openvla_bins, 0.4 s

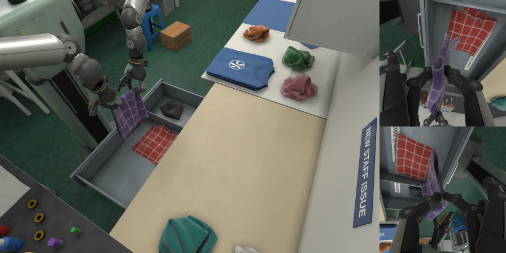R -317 -80 819, -6 36 93, -99 -11 -2, 0, tips 0 -11 144, 23 78 145, 0 7 145, -23 77 145. L -250 -153 933, -19 74 64, 89 40 -20, 0, tips 0 8 146, 23 -87 142, 0 -9 148, -23 -78 145. Base. Camera 1592, -4 -59 -81

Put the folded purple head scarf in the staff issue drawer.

123 132 139 133 151 162 0 128 128 128 128 128 128 128 128 128 128 128 128 131 123 132 147 135 133 0 128 128 128 128 128 128 128 128 128 128 128 128 128 128 128
